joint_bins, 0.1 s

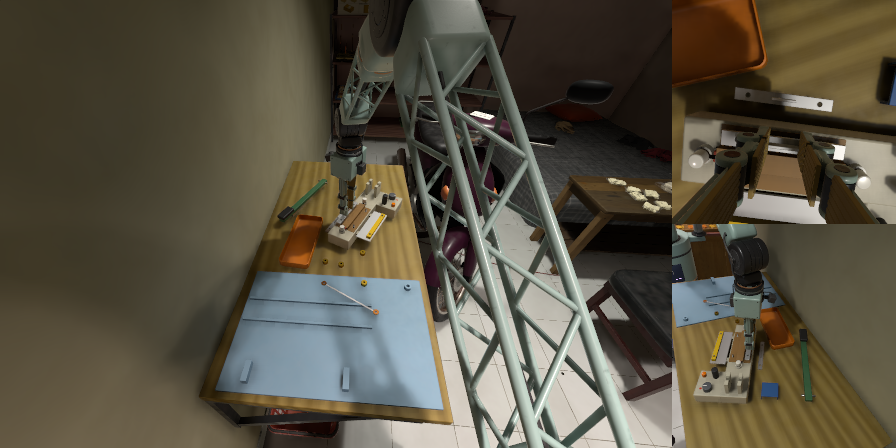R joints -16 50 85 0 45 -49, 888 245 98, 0 0 -100, 91 -42 0, 35. Torso joints 145. Camera 63 217 760, 73 6 -68, 9 -100 0

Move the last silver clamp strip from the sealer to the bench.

128 126 128 128 130 128 32 128
